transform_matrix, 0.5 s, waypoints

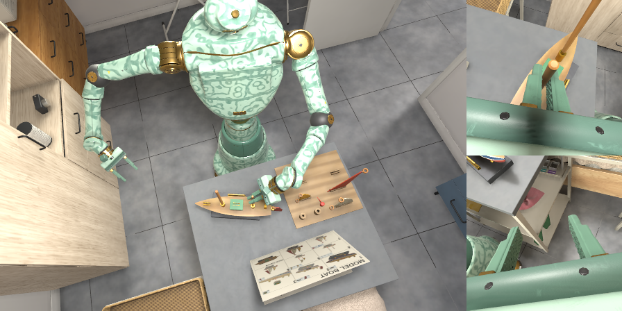R 354 -534 192, 55 56 -62, 71 -70 0, 62. L 537 17 253, 19 -75 -63, -97 -25 0, 8. Base. Camera 803 7 1414, -37 -4 -93, 7 100 -7
right matrix: 0.433 0.711 0.555 0.354 0.438 -0.703 0.559 -0.534 0.788 0.001 -0.616 0.192; gripper: 0.062
left matrix: 0.163 -0.967 0.194 0.537 -0.611 -0.254 -0.750 0.017 0.774 0.003 -0.633 0.253; gripper: 0.008
base: 0.000 0.000 0.000

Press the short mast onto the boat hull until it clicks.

right matrix: 0.433 0.710 0.555 0.354 0.440 -0.704 0.558 -0.534 0.787 0.002 -0.617 0.192
left matrix: 0.159 -0.970 0.186 0.536 -0.612 -0.245 -0.752 0.018 0.774 0.005 -0.633 0.244; gripper: 0.000
